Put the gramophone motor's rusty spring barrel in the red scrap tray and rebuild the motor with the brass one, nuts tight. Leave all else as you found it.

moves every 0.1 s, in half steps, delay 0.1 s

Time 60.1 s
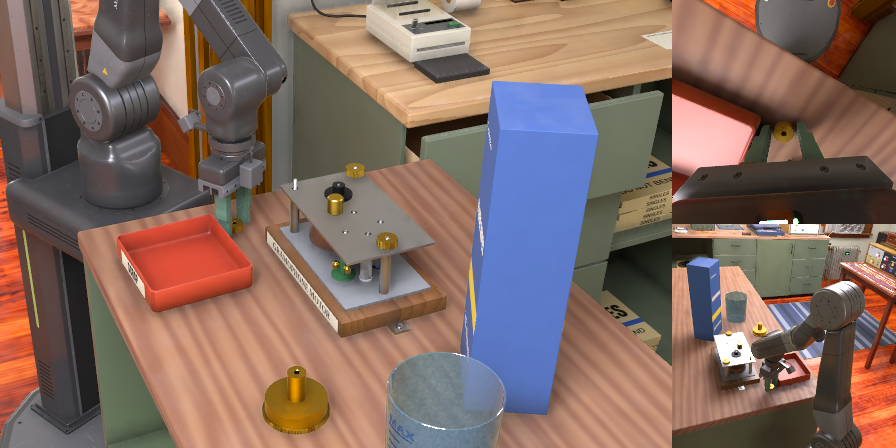C531 R464710592500600500552500586037e427584644

hold
hold
R498482501500502500500
R500462500501506502500
R510434500500528500500
R526410501500556500500
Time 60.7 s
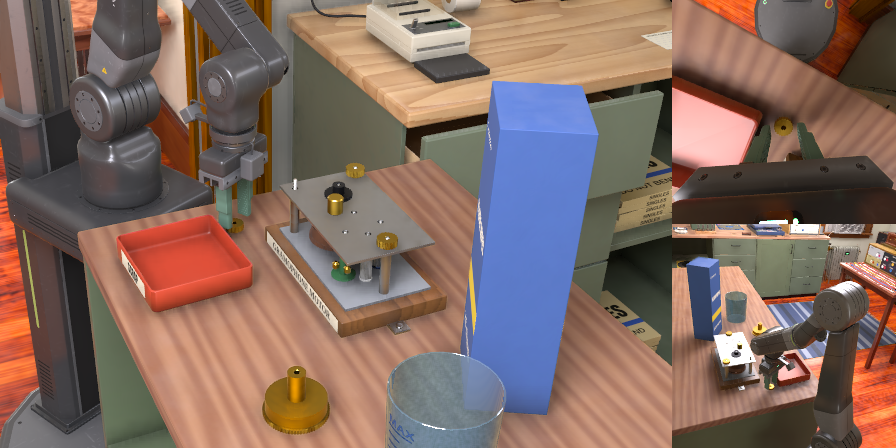C531 R465702591500600500559500581037e423583647

R546396501500584500500
R563396501502602499500
R579412499502612499500
R586434499500614500500
R592464500501616502500
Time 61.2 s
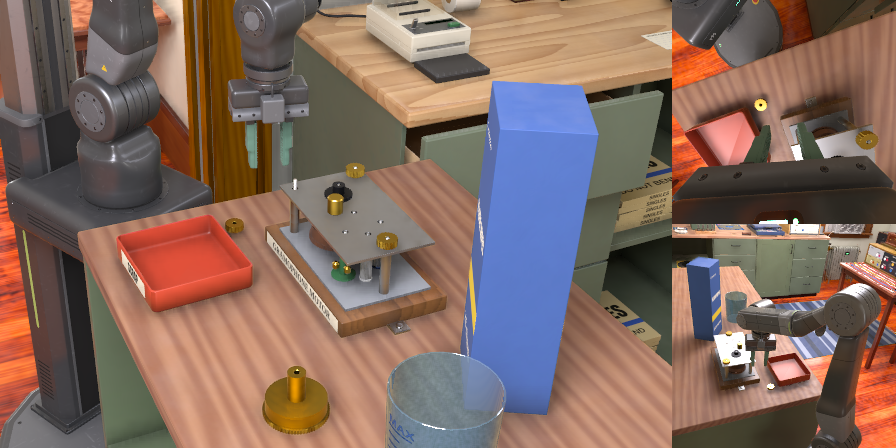C531 R480680591500600500599500513037e420582651

R589486500502616499500
R582500500502614499500
R570500501500614500500
R558500502500614500500
R547500500499614498500
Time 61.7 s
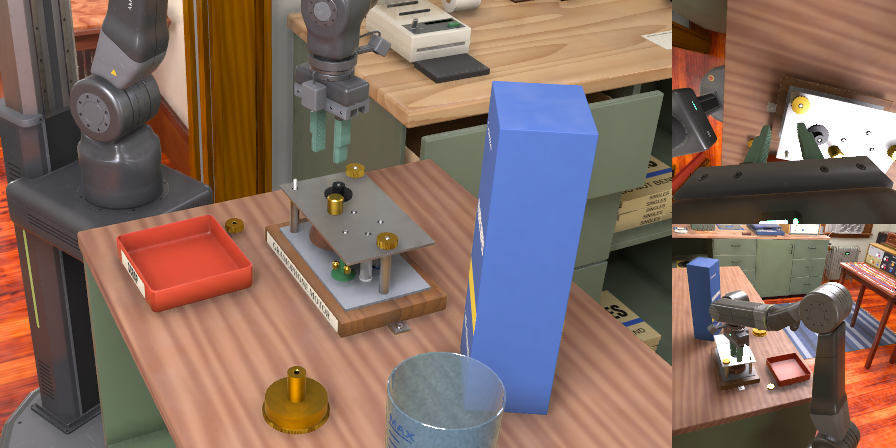C531 R503677591499600500552501414037e435586645

R537500500499610498500
R527500500500600500500
R516504501500572500500
R507510502499540498500
R501508502499516498500
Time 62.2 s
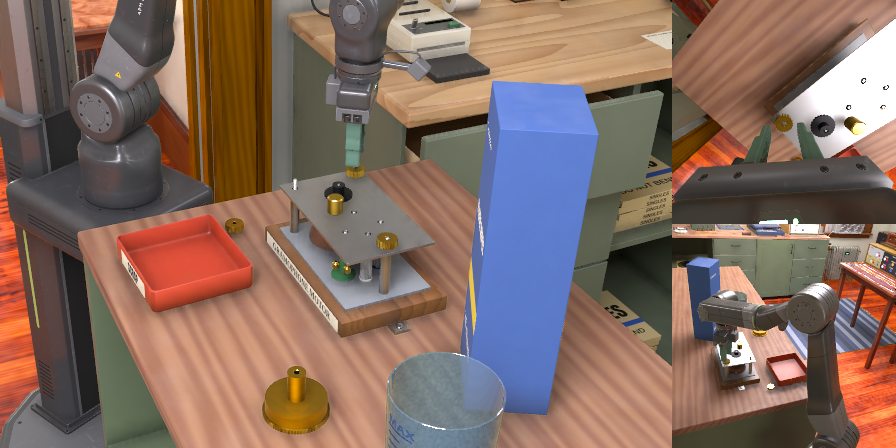C531 R510678591500600500481500402037e440588643

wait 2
R498498501500500500500
hold
R498500501
R496510501
R496520501
